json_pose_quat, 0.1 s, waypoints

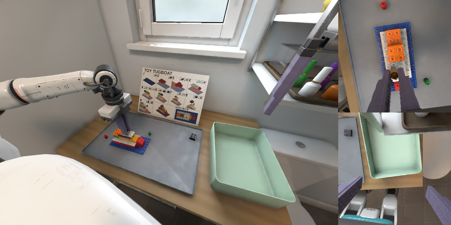R 426 -112 359, 0 0 -100, 0 -100 0, 128. L 334 395 110, 0 0 -100, 97 26 0, 14. Base. Head 31 40. Camera 142 44 511, 65 40 -64, 52 -85 0
{"right": {"position": [0.426, -0.112, 0.359], "rotation": [0.000, -1.000, 0.000, 0.000], "gripper": 0.128}, "left": {"position": [0.334, 0.395, 0.110], "rotation": [0.001, 0.609, 0.793, 0.000], "gripper": 0.014}, "base": [0.000, 0.000, 0.000], "head": [0.549, 0.699]}

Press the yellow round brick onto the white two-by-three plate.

{"left": {"position": [0.334, 0.395, 0.106], "rotation": [0.001, 0.609, 0.793, -0.002], "gripper": 0.006}, "head": [0.546, 0.699]}
